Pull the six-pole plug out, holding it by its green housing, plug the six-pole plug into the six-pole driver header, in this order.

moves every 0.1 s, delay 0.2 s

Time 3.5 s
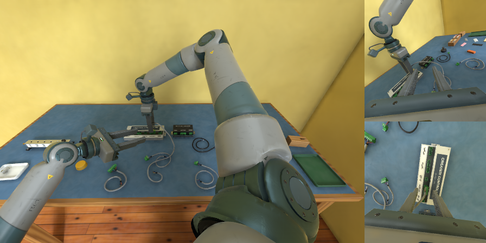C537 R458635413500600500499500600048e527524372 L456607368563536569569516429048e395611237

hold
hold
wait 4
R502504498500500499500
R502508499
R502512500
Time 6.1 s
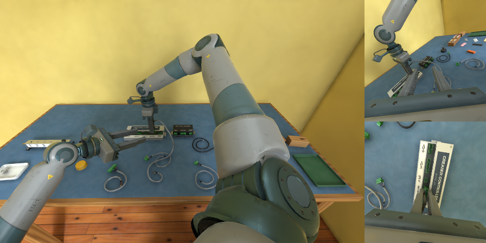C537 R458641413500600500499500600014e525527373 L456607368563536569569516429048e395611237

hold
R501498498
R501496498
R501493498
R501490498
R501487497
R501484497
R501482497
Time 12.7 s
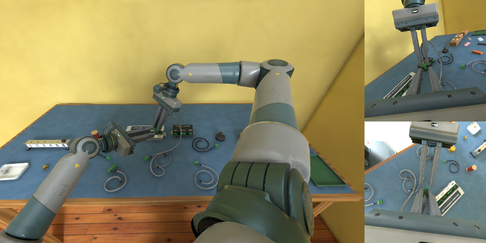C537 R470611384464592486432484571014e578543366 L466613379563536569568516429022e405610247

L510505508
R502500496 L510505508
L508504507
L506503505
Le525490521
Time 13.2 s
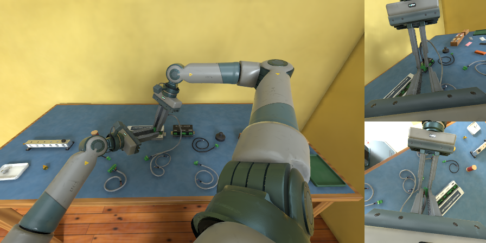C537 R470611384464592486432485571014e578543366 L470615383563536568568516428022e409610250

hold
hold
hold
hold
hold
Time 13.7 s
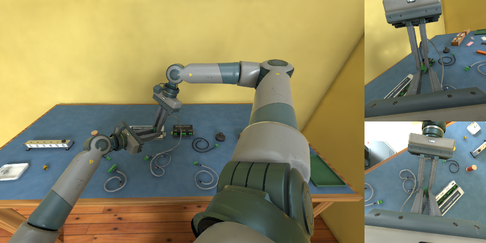C537 R470612384464592486432484571014e578543366 L471617385563536569568516429022e412611251

hold
L501498497
L502497497
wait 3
L501498498500500500478
hold
hold
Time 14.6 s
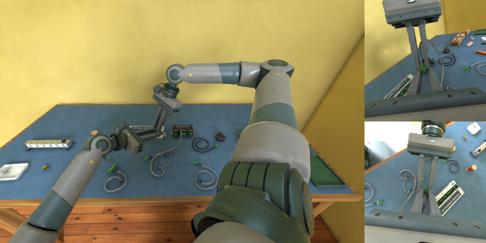C537 R470612384464592486432484571014e578543366 L472616385563536569568516429022e412611251

hold
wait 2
R502500496500499500534
hold
L501498497
hold
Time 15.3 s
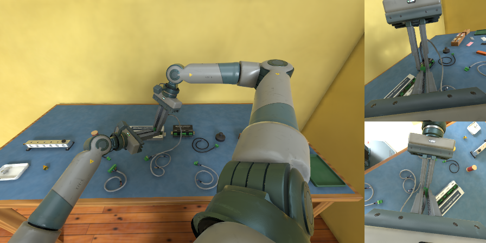C537 R470612384464592486432484571023e578543366 L472616385563536568568516429006e412610251

R502497495499502499500
R501492494497505499500
R501485492496510498500e488490504
R501478490494515497500
R501475490492519497500 L501498497501501502500
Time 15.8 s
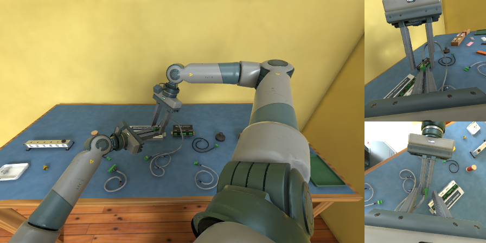C537 R470611384464592486433485572048e578543365 L472616385563536568568516429006e412610251

R501476490491521496500 L501498497503502503500
R501481492490522496500 L501498497506504507500
R502486494490522496500 L501497497510505511500
R503490495490523496500 L501497498513507514500
R505494494490523496500 L501498498515508516500
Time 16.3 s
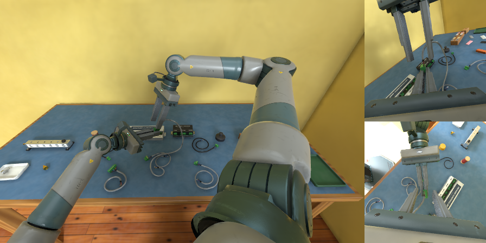C537 R470602382464592486453495588048e578541365 L471616385564536568566519428006e412610252

R507497494491523496500 L500498498516509517500
R509501493491522496500 L500498497516509517500
R511503492491522496500 L500498497516509517500
R512505492490522496500 L501498497516509517500
R512505492490523496500 L501498498516509518500
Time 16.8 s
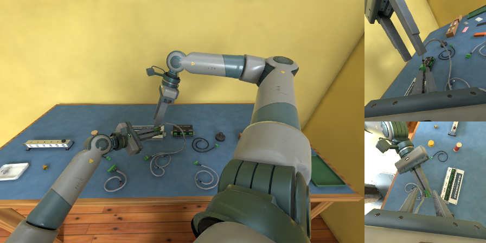C537 R471600381464592485483509598048e580541364 L472616385564536568551546428006e411609252

R512506492490523496500 L501499498516509518500
R511507492491523496500 L500499498516509517500
R510507493491522496500 L500499497516509517500
R508507494490522496500 L500498497516508517500
R505508495490522496500 L501498497516508517500
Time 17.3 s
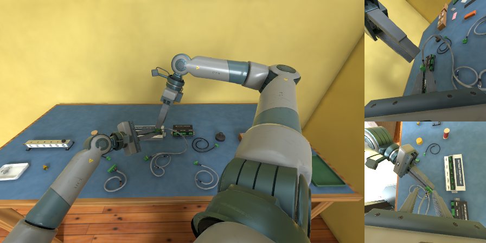C537 R475602380464592485516522596048e583548363 L472616385564536568528571436006e410608252

R503509495490523496500 L501498498514507516500
R502510496491523496500e491490504 L500499498511506513500
R501510496491521496500e492489504 L500499498508504509500
R501510496492519497500
R500509495493515497500 L500499498502501502500
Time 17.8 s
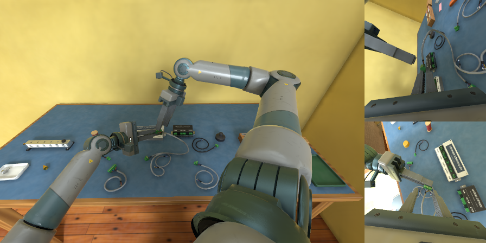C537 R477606379463592485550533580048e585552363 L472616385563536568503587451006e409608252

R500508495
R501506495
R501503495499502499500
hold
hold
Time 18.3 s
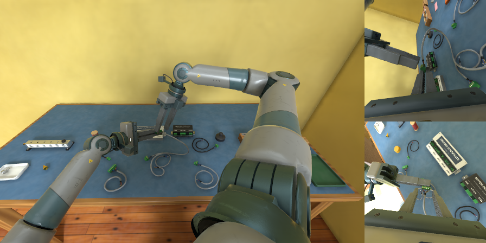C537 R476609379464592485563536569048e585552363 L472616385564536568500589454006e409608252

hold
hold
R502500496
hold
L499500498
R502500496
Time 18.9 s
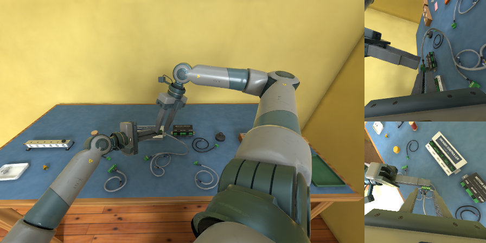C537 R476609379464592485564536568048e584552363 L472616385564536568500589454006e409608252

hold
L500499497
hold
hold
hold
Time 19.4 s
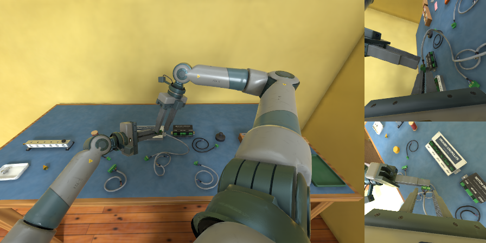C537 R476609379464592485564536568048e584552363 L471616385564536568500589454006e409608252

hold
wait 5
L500499498
R501502495
R500506494
R499510493
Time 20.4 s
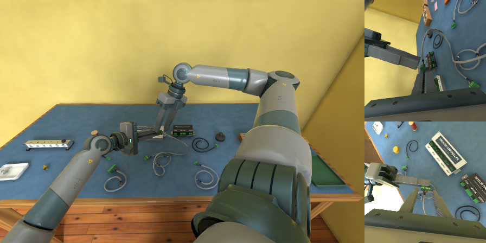C537 R476609380464592485564536568048e584552363 L472616385564536568500589454006e409608252

R498513493
R498512493499500499500
hold
hold
R502501495499500500500
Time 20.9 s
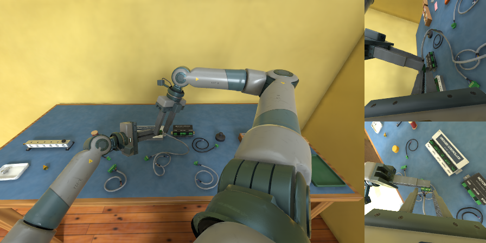C537 R475613379464592485564536568048e583550364 L472616385564536568500589454006e409608252

R502500495
hold
R502499495499500500460
R502500495500500500460
R503500496500500500460
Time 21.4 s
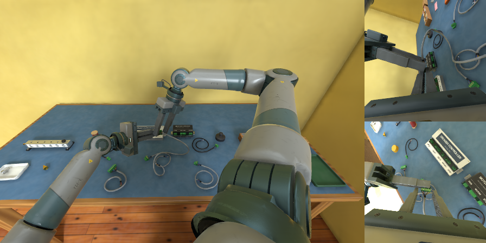C537 R474614379464592485564536568048e583550364 L472616385564536568500589454006e409608252

R503500496500499500490
R503499495499499499490
R502499495499499499490
hold
hold
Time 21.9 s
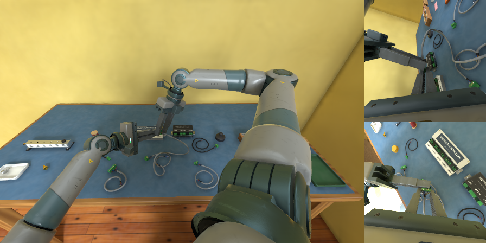C537 R474614379464592485564536568030e583550364 L472616385563536568500589454006e409608252

hold
hold
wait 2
L501499498500500501511
hold
R503500496500500500500
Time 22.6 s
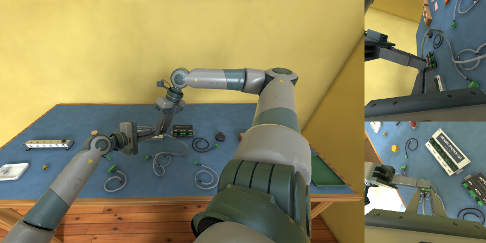C537 R474614379464592485564536568030e583549364 L471616385564536568500589454007e409608251

hold
L498498496
L495496493
L489493488
L482490481
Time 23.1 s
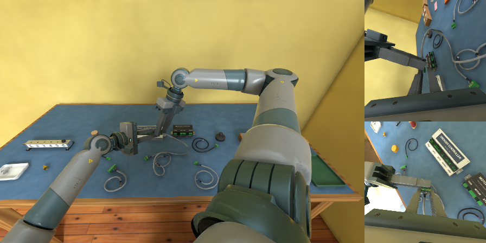C537 R474614379464592485564536568030e583550364 L471616385564536568499588453017e409608252

R503501496500501499500 L475486474e494496498
R506504498501503499500 L468484469e487496493
R510509501503507498500 L464482464e483495490
R516516506506512497500 L463481462
R520521510509516496500 L465481463
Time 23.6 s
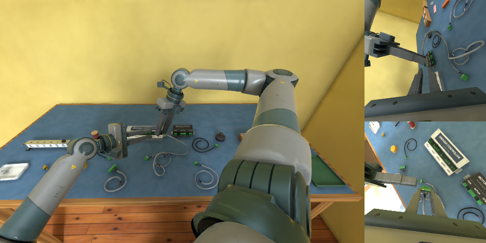C537 R475615379464593487566535566030e584552363 L461611375563536568500589454017e399609243

R523524513510519495500 L471484469
R524525514511520494500 L479489478
R525526515511521494500 L488494487
R525526515512521494500
R525526515512521494500 L499500497
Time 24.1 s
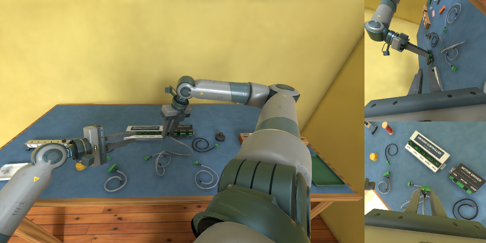C537 R483623386469595507582523553030e588563362 L450605365563536569499589454017e390608235

R526525515512521494500
R526525515512521494500
R527524514512521494500
R527524514512521494500
R527523513511520495500
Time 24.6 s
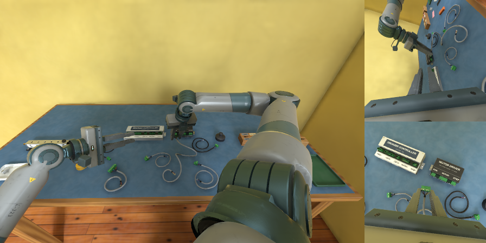C537 R492634393482594530595509528030e590568360 L449605364563536568499589453017e389608234

R524522514510517496500
R520519513508513496500e473457517
R513514513505508497500e475461515
R508509511e478469512
R504504509e480476510
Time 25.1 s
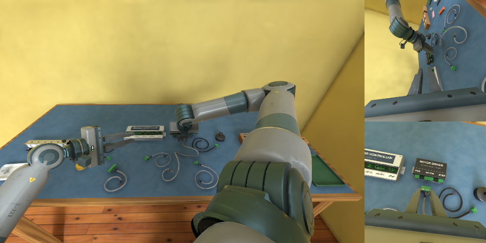C537 R501643400498589546600500504030e587560363 L449605364563536568499589454017e389608234

R504501505500501500500
R503500501
hold
hold
hold
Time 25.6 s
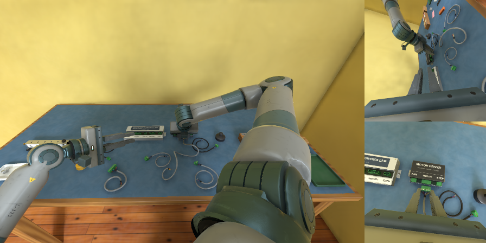C537 R502644403499589546600500502030e584556364 L449605364563536568499589453017e389608234

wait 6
R503500498
R503500499
R503500501500500500500
R503500503
R503500504
R503500504
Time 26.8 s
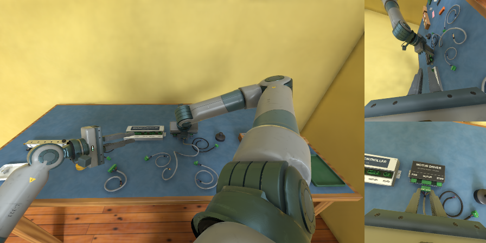C537 R502644404499589547600500502030e584556364 L449605364563536568499589454017e389608234

R503500503
R503500504
R503501505
R503501506
R504501506
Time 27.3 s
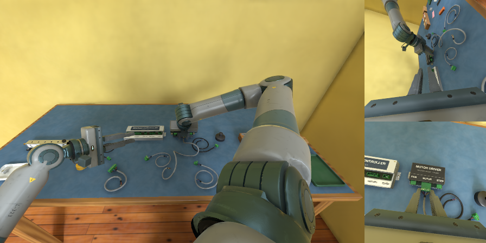C537 R502645406499589546600500502030e584556364 L449605364563536568499589454017e389608234

hold
R504502504
R503501502
R503501500
R503501499
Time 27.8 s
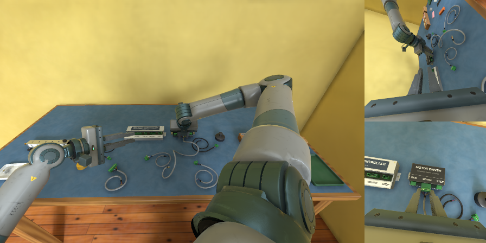C536 R502645408499589546600500502030e583555366 L449605365563536568499589454017e389608236

hold
R504501499501500500500
hold
hold
hold
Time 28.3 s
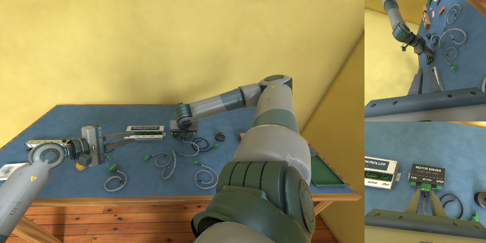C537 R501644407499589546600500502030e583555365 L449605365563536568499589453017e389608235

hold
R503501499500500500510
R503501499500500500507
hold
hold
